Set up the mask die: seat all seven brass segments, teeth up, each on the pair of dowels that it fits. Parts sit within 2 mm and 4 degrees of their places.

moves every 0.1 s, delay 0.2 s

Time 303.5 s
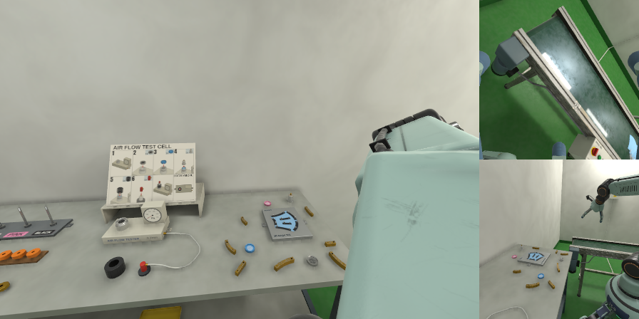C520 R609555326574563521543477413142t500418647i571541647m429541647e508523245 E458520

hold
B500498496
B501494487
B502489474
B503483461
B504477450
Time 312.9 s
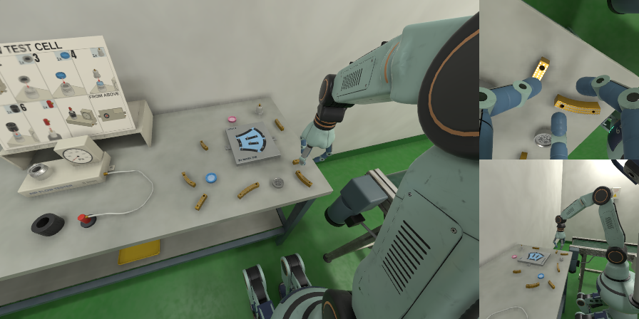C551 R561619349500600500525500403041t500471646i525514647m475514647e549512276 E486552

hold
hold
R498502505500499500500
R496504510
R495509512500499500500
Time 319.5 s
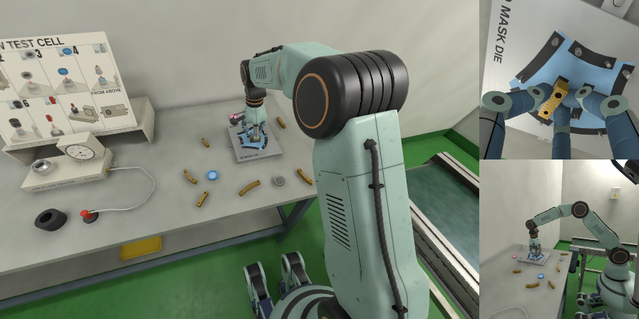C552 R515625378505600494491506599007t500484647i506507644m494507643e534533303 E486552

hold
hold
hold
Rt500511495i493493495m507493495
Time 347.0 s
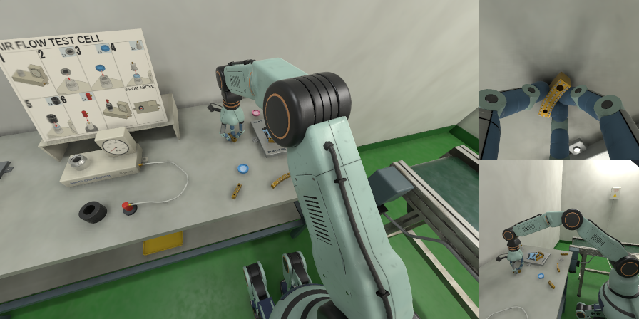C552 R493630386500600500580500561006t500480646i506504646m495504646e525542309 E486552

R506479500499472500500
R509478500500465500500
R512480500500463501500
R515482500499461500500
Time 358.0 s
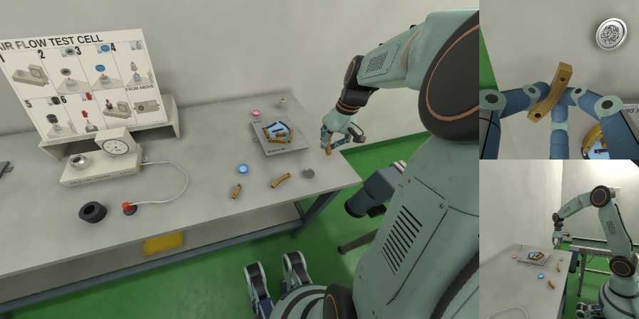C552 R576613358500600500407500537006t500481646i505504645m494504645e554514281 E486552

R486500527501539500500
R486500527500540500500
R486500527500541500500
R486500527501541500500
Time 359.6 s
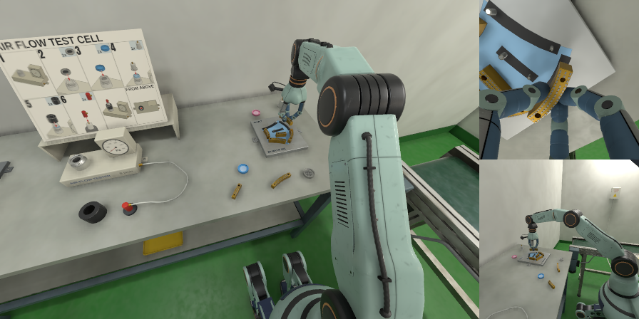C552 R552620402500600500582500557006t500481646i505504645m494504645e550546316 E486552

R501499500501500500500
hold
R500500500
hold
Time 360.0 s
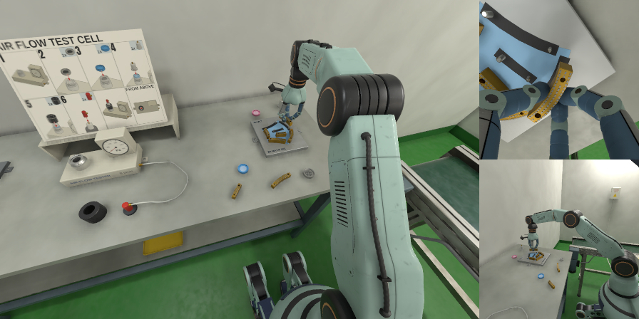C552 R552620403500600501583499556006t500481646i505504645m494504645e550546316 E486552

hold
R501503500499499501500
R501506500
R501506500
R500504500
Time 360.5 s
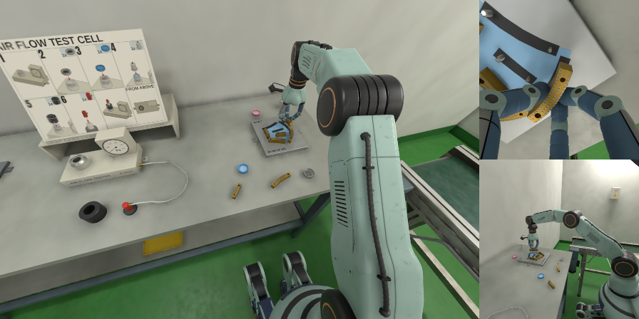C552 R553622403499600500582501557006t500481646i505504645m494504645e550547317 E486552

R500504500
R500505500
R500505500
R500505500
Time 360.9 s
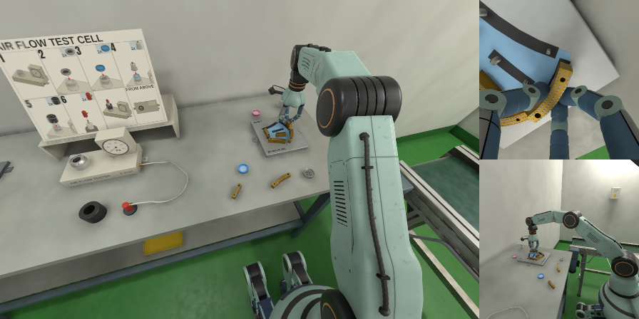C552 R553624403499600500582501557006t500481646i505504645m494504645e550547317 E486552

R500505500
R500504500
R500502500
hold
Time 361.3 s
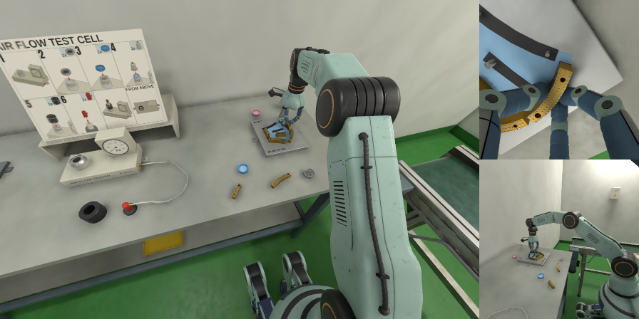C552 R553626403499600500582501557006t500481646i505504645m494504645e550548317 E486552

hold
Rt500507497i492495495m508495495
Rt500501500i499500500m501500500
Rt500498500i502501500m498501500
Rt500496500i503502500m497502500
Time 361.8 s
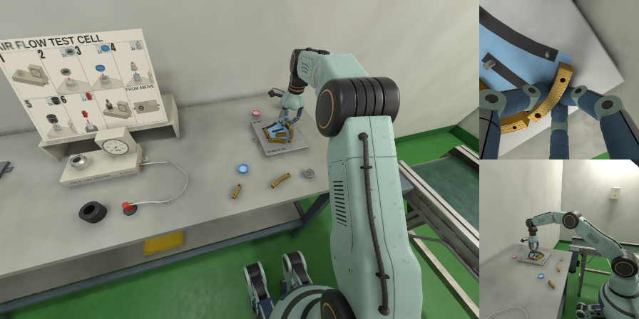C552 R553626403499600500582501557007t500480646i506504646m494504646e550548317 E486552

Rt500496499i504502499m496502499
Rt500497500
Rt500500501i508504500m492504500
Rt500504500i508504501m492504501
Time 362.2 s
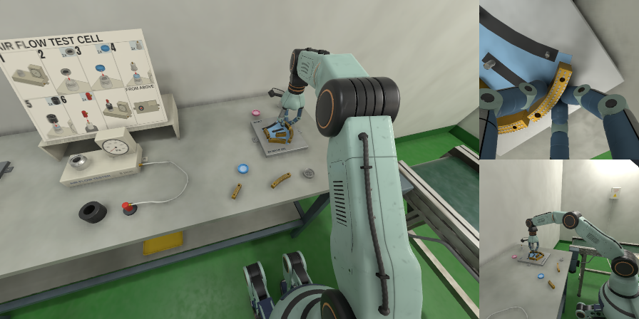C552 R553626403499600500582501557014t500477646i508506646m491506645e550548317 E486552

R499500499t500504500
hold
hold
R499500500i501500500
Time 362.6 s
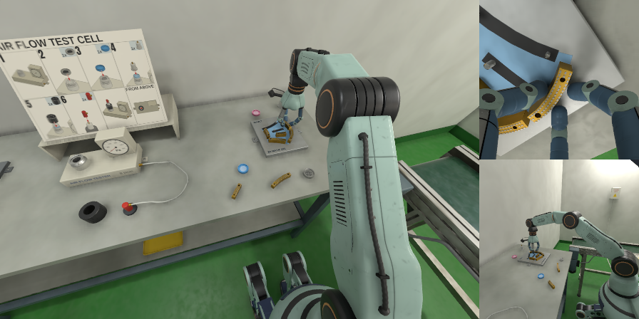C552 R553626403499600500582501557024t500479646i516510646m484510646e550548317 E486552

hold
R499499499
R500493499t500492500i507504500m492504500
R500484500
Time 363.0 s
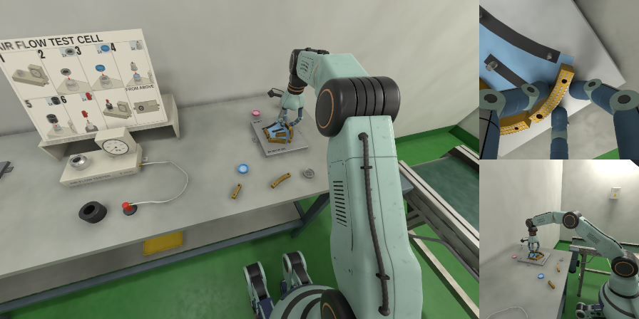C552 R552626402499600500582501557025t500479646i518510646m482510646e550547317 E486552

R496474494502504498500
R488465483506508495500
R480467470511512491500
R474479459517514488500
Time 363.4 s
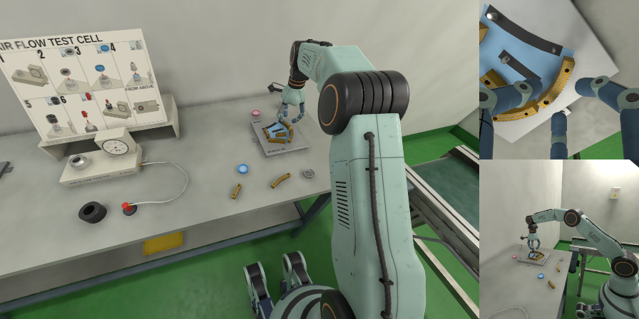C552 R551618400502600502585498553040t500472646i524514646m475514646e549544315 E486552

R471491454520514487500
R471497453522514489500
R470501453523514491500
R469501451522514497500
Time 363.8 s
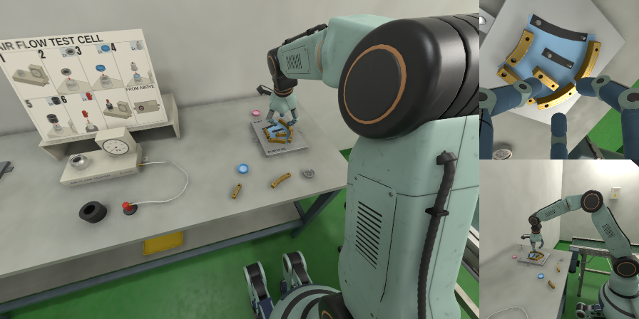C552 R540610384521594526591471531041t500471646i525514646m475514646e542521291 E486552

R467501448520515503500
R468501448512516510500
R468501449503516516500
R469500450493516520500
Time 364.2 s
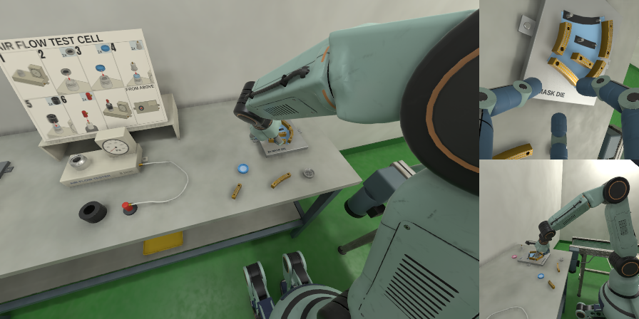C552 R525610362530582548594465501042t500471646i525514646m475514646e541511271 E486552

R470500450485517522500
R471502454479517521500
R470506456476516518500
R472516460478515513500
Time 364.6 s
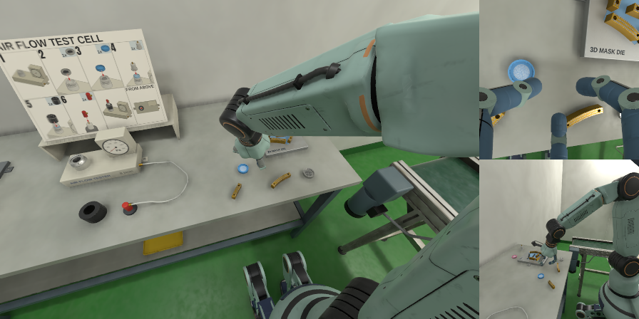C552 R511610340515593532597492479042t500471646i525514646m475514646e545507260 E486552

R476526466481514509500
R484529477487510505500
R493525490494506502500
R497515497
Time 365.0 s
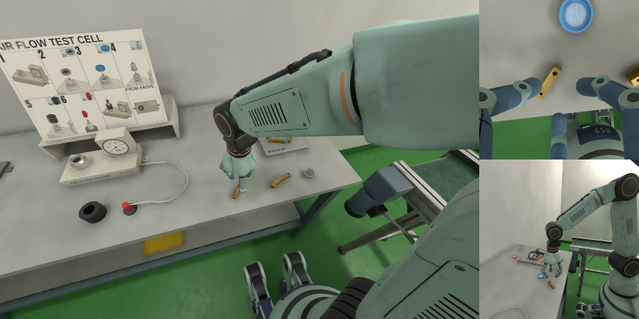C552 R500618323501600503592500460042t500471646i525514646m475514646e543508262 E486552

R499505499499501501500
hold
hold
R501507500
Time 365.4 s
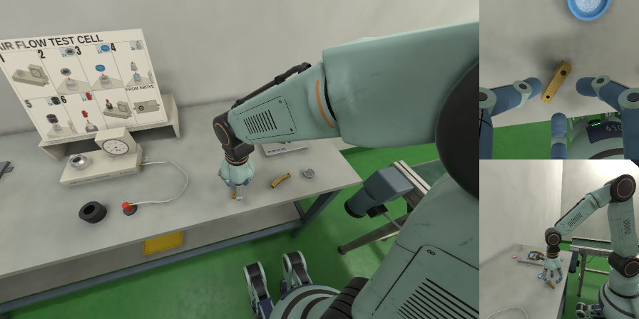C552 R498624321500600500590500457042t500471646i525514646m475514646e541509266 E486552

R501515500500499500500t500504500i496498500m504498500
R501517500
R500515500t500504500
R500509500t500501500i499499500m501500500
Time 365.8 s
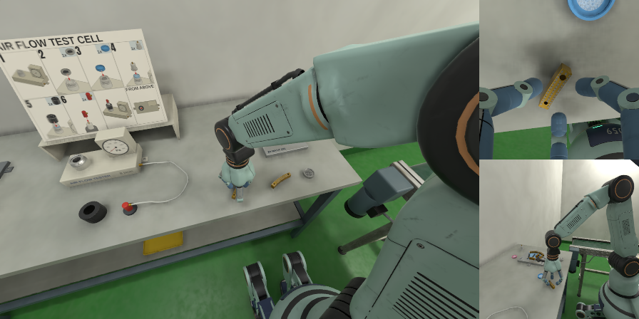C552 R498628321500600500591500458038t500473646i523513646m476514646e540510267 E486552

Rt500505499i493496498m507496498
Rt500502499i497498499m502499499
Rt500507498i491495497m508495497
Rt500503501i498499501m501499501
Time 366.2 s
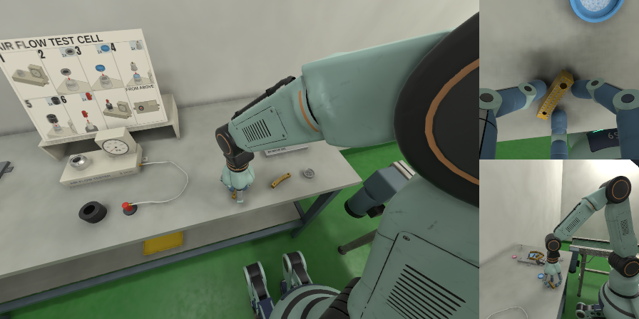C552 R498631321500600500591500458028t500478646i518511646m481511645e538511270 E486552

hold
Rt500496501i500499502m500500502
Ri498498501m502499501
Ri496498500m503498500
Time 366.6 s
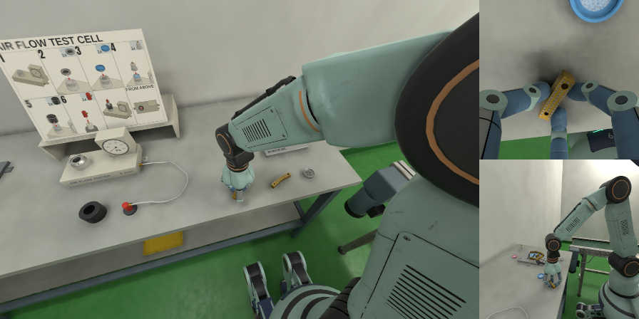C552 R498631321500600500591500458022t500481646i515509646m483510646e538511270 E486552

Ri495498500m504498500
Ri495497500m504498500
Ri496497500m504498500
Ri495497500m504498500
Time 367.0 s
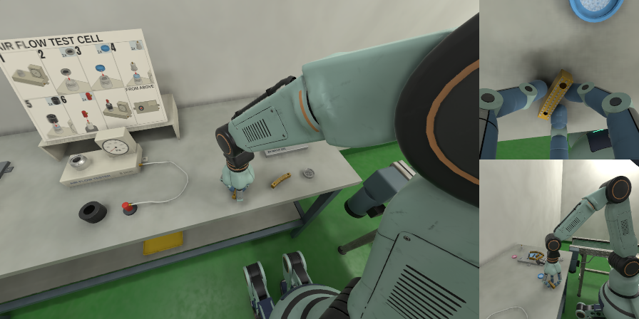C552 R499631321500600500591500458019t500477646i511507647m486508646e538511270 E486552

Ri495497499m504498500
Ri495497499m504497500
Rm504497500
Ri500499500m505497500
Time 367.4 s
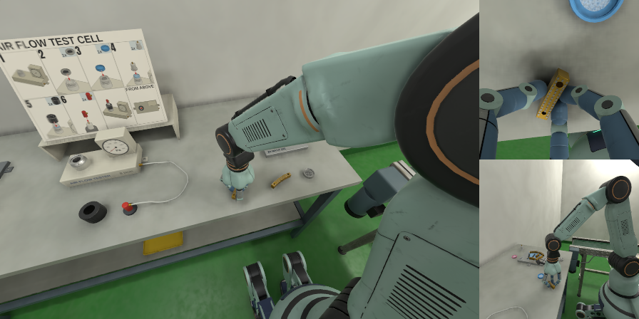C552 R499631321500600500591500458012t500477646i506504647m490506647e538511270 E486552

Ri499499499m504498499
Rt500505498i492496495m507496495
Rt500511496i485492491m513493491
R501499500500499500500t500514494i481490487m517490487
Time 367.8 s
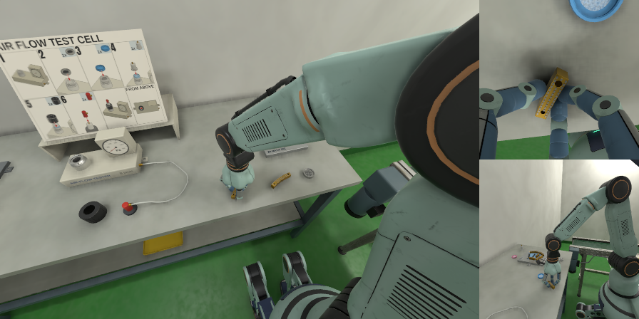C552 R498631321500600500591500458010t500476646i506503647m493504647e538511270 E486552

R501491500500497500500
R501480502500494500500
R506470511500485500500t500513495
R512465521500475500500
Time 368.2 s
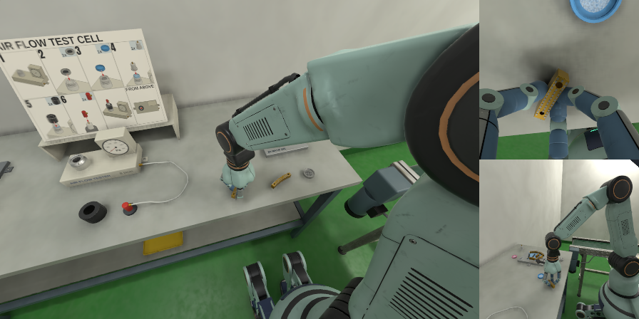C552 R499628321500600500592500461006t500479646i504502646m494503646e539510269 E486552

R518470533500467500500
R523479541500463500500
R525490545500460500500
R524497544500460500500
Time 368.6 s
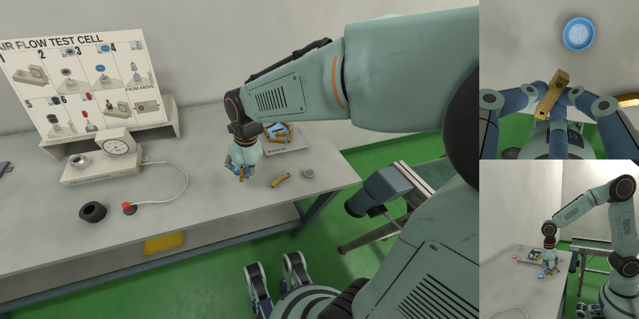C552 R505615332500600500600500500006t500479646i504502646m494503646e542509266 E486552

R524500543500460500500
R524500543500460500500
R524500542500460500500
R523500541501461500500
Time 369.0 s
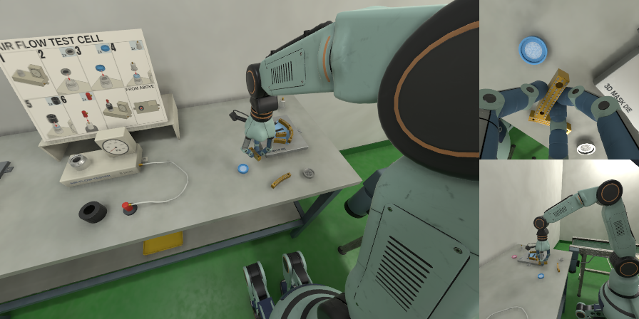C552 R516613351500600500582501557006t500479646i504502646m494503646e541513275 E486552

R524500543501460500500
R524500543501460500500t500513494
R525501545501460500500
R525502546501462500500
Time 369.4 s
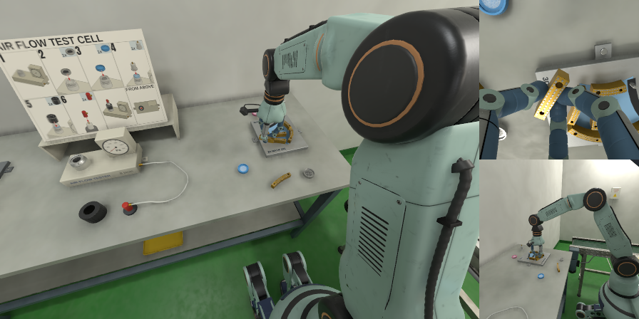C552 R527613370500600500535500594006t500479646i504502646m494503646e541519288 E486552

R524506544500465499500
R522511538500470499500
R514516525501479500500
R506517512501488500500
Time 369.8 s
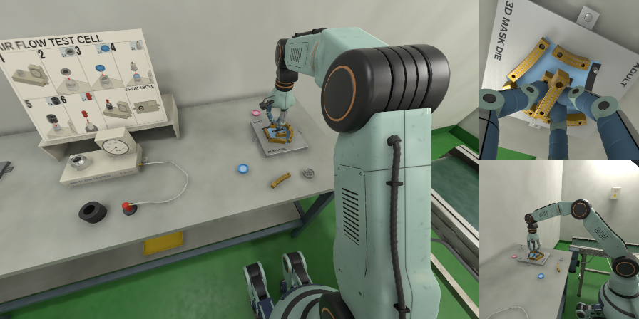C552 R538615390500600499480501598006t500479646i504502646m494503646e544531304 E486552

R502510505501494500500
R501503501
hold
hold
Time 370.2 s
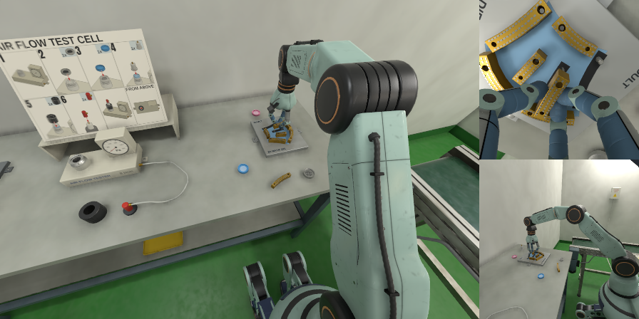C552 R541621395500600500464500593006t500479646i504502646m494503646e545538310 E486552

R499500501500502499500
R498501501500503499500
R498503501500503500500
R500504500
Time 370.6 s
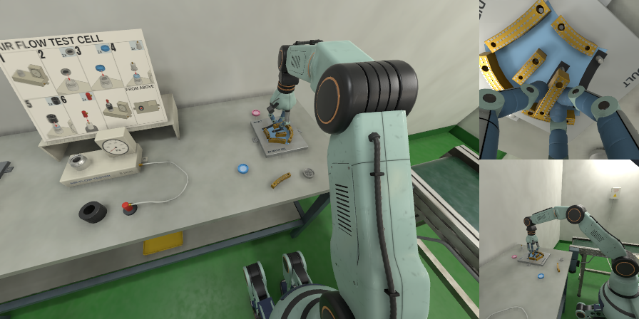C552 R541621395501600500466500594006t500479646i504502646m494503646e545538310 E486552

R500504500
R500504500
R500505500
R500505500
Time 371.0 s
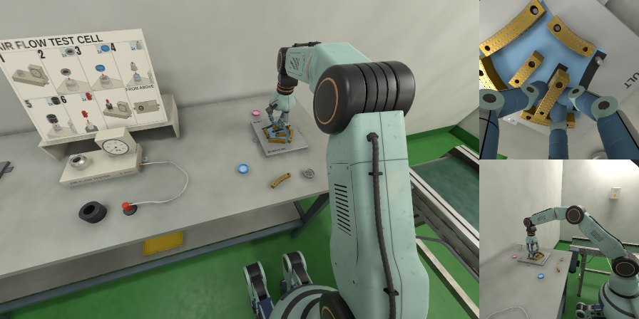C552 R541622395501600501468500595006t500479646i504502646m494503646e545539311 E486552

R500505500
R500505500
R500505500m515492490
R500505499
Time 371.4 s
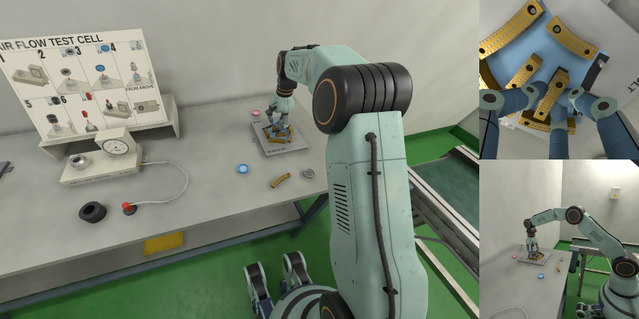C552 R541625395501600501468500595004t500479646i503502646m495502645e545539311 E486552

R500503499
hold
hold
Rt500506498i492495495m508495496
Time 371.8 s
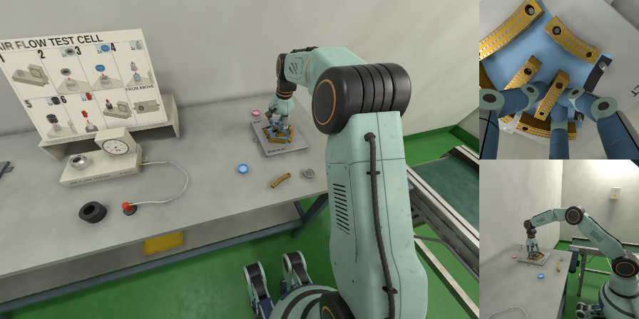C552 R541626395501600501468500595004t500479646i503502646m496503645e545540311 E486552

Rt500499500i499500500m500499500
Rt500498500i502501500m498501500
Rt500496500i504502500m496502500
Rt500495500i509505500m491505500
Ri512506500m490505500
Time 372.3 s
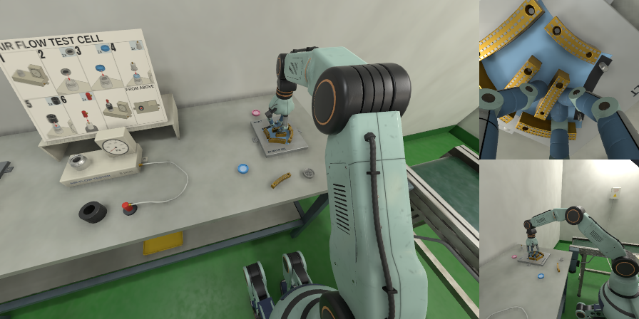C552 R541626395501600501468500595008t500477646i505504647m494504646e545540311 E486552

Rt500496501m491505501
Rt500496501
Rt500495501
hold
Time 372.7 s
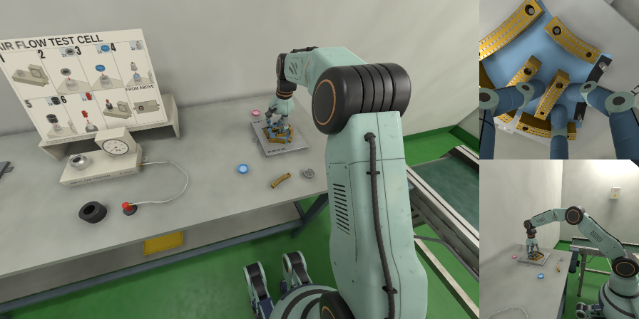C552 R541626395501600500468500595024t500475646i515509646m485509646e545540311 E486552

R501499498t500495502
Rt500495502
Rt500494502
R500500498
